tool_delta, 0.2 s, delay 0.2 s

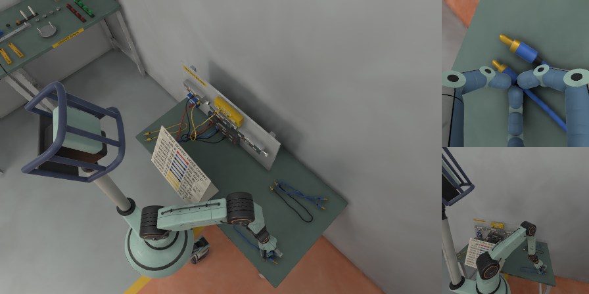R 249 1511 97, 44 82 -38, -63 58 52, 9, tips 0 -15 131, 13 4 130, -8 5 132. Base. Camera 2278, -2 90 43, 100 2 0

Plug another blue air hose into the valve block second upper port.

R499489489501498500491t500503499i494500498m504497497 B500500500
